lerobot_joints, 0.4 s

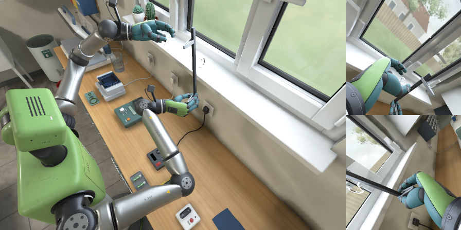R joints 80 6 -66 104 -13 -115 154, 606 8 442, 96 27 -5, 26 -96 -3, 3, tips 12 35 123, 25 51 125, 7 55 125, -10 43 56, -22 42 51. L joints 119 55 -71 104 74 -53 122, 556 146 660, 44 -89 -13, -89 -45 -1, 36, tips 15 -21 124, 24 -72 125, 7 -72 126, -10 -40 65, -21 -39 59. Camera 254 -420 981, 31 55 -77, 87 -50 0
{"right_j1.pos": 79.5, "right_j2.pos": 6.2, "right_j3.pos": -65.8, "right_j4.pos": 104.3, "right_j5.pos": -13.2, "right_j6.pos": -115.5, "right_j7.pos": 154.0, "right_grip.pos": 4, "right_thumb_x.pos": 11.7, "right_thumb_y.pos": 34.5, "right_thumb_z.pos": 123.2, "right_index_x.pos": 24.6, "right_index_y.pos": 51.2, "right_index_z.pos": 124.5, "right_middle_x.pos": 7.0, "right_middle_y.pos": 54.7, "right_middle_z.pos": 124.7, "right_ring_x.pos": -10.1, "right_ring_y.pos": 43.1, "right_ring_z.pos": 56.1, "right_little_x.pos": -21.9, "right_little_y.pos": 41.7, "right_little_z.pos": 50.6, "left_j1.pos": 118.9, "left_j2.pos": 54.6, "left_j3.pos": -70.8, "left_j4.pos": 103.9, "left_j5.pos": 74.2, "left_j6.pos": -53.1, "left_j7.pos": 122.4, "left_grip.pos": 37, "left_thumb_x.pos": 15.4, "left_thumb_y.pos": -21.2, "left_thumb_z.pos": 124.1, "left_index_x.pos": 23.9, "left_index_y.pos": -71.7, "left_index_z.pos": 125.4, "left_middle_x.pos": 6.9, "left_middle_y.pos": -72.3, "left_middle_z.pos": 125.7, "left_ring_x.pos": -10.1, "left_ring_y.pos": -39.8, "left_ring_z.pos": 65.5, "left_little_x.pos": -21.1, "left_little_y.pos": -39.0, "left_little_z.pos": 59.4}

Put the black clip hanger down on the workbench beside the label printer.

{"right_j1.pos": 75.1, "right_j2.pos": 2.8, "right_j3.pos": -63.8, "right_j4.pos": 103.7, "right_j5.pos": -18.2, "right_j6.pos": -114.3, "right_j7.pos": 152.6, "right_grip.pos": 0, "right_thumb_x.pos": 20.0, "right_thumb_y.pos": 68.0, "right_thumb_z.pos": 107.9, "right_index_x.pos": 18.5, "right_index_y.pos": 33.5, "right_index_z.pos": 115.2, "right_middle_x.pos": 4.2, "right_middle_y.pos": 34.8, "right_middle_z.pos": 112.6, "right_ring_x.pos": -10.2, "right_ring_y.pos": 43.3, "right_ring_z.pos": 56.0, "right_little_x.pos": -21.5, "right_little_y.pos": 41.7, "right_little_z.pos": 50.6, "left_j1.pos": 118.9, "left_j2.pos": 54.6, "left_j3.pos": -70.8, "left_j4.pos": 103.9, "left_j5.pos": 74.2, "left_j6.pos": -53.1, "left_j7.pos": 122.4, "left_grip.pos": 38, "left_thumb_x.pos": 15.5, "left_thumb_y.pos": -20.4, "left_thumb_z.pos": 124.6, "left_index_x.pos": 23.9, "left_index_y.pos": -71.5, "left_index_z.pos": 125.5, "left_middle_x.pos": 6.9, "left_middle_y.pos": -72.3, "left_middle_z.pos": 125.7, "left_ring_x.pos": -10.2, "left_ring_y.pos": -39.8, "left_ring_z.pos": 65.2, "left_little_x.pos": -20.7, "left_little_y.pos": -39.1, "left_little_z.pos": 59.4}
